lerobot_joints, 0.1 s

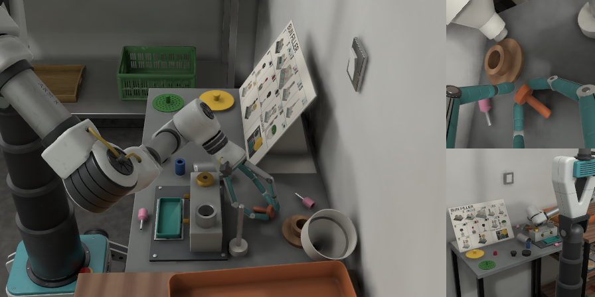R joints 46 35 -93 97 3 -84 -66, 616 -208 -12, 62 -38 -69, -59 36 -72, 27, tips 0 -17 198, 20 8 199, -20 8 199. Torso joints 481. Camera 397 -1047 897, 9 76 -64, 100 -9 3
{"j1.pos": 45.8, "j2.pos": 34.9, "j3.pos": -92.9, "j4.pos": 97.0, "j5.pos": 2.9, "j6.pos": -84.3, "j7.pos": -65.9, "grip.pos": 15, "thumb_x.pos": 0.0, "thumb_y.pos": -16.9, "thumb_z.pos": 197.8, "index_x.pos": 19.5, "index_y.pos": 8.1, "index_z.pos": 198.9, "middle_x.pos": -20.3, "middle_y.pos": 7.8, "middle_z.pos": 198.8, "t1.pos": 480.5}

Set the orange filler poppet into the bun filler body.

{"j1.pos": 46.0, "j2.pos": 34.3, "j3.pos": -92.5, "j4.pos": 96.7, "j5.pos": 3.5, "j6.pos": -85.1, "j7.pos": -65.9, "grip.pos": 7, "thumb_x.pos": 0.0, "thumb_y.pos": -17.0, "thumb_z.pos": 198.1, "index_x.pos": 10.5, "index_y.pos": 6.2, "index_z.pos": 196.8, "middle_x.pos": -11.1, "middle_y.pos": 6.0, "middle_z.pos": 196.8, "t1.pos": 480.5}
